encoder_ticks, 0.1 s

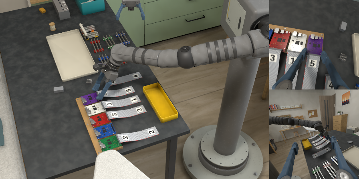R joints 34 63 -33 83 -51 83 -112, 550 -300 254, 21 97 -7, 98 -21 0, 124. L joints 77 -4 -95 36 -141 70 42, 787 20 47, 52 9 -85, 17 -98 0, 53. Camera 835 1363 1365, -12 -70 -70, -98 20 -3
2436,2763,1667,2988,1468,2993,776,124,2929,2003,965,2456,438,2844,2528,53

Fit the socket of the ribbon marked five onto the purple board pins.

2437,2762,1667,2988,1468,2994,776,124,2929,2003,965,2453,444,2846,2520,64
